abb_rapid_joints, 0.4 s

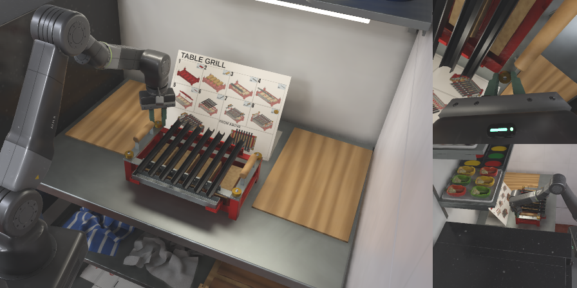R joints 17 44 72 0 63 137, 585 -226 112, 0 0 -100, -43 90 0, 26. Torso joints 470. Base. Camera -566 -554 982, 78 8 -62, 15 -99 6
MoveAbsJ [16.8,44.5,72.0,0.1,63.2,137.5], vmax, fine, tool0;
g_MoveTo 26.4;
Set_torso [470.2];
Set_base [0.0,0.0,0.0];

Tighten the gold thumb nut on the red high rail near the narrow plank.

MoveAbsJ [16.9,44.4,72.2,0.1,63.0,168.5], vmax, fine, tool0;
g_MoveTo 36.4;
Set_base [0.0,-0.1,0.0];
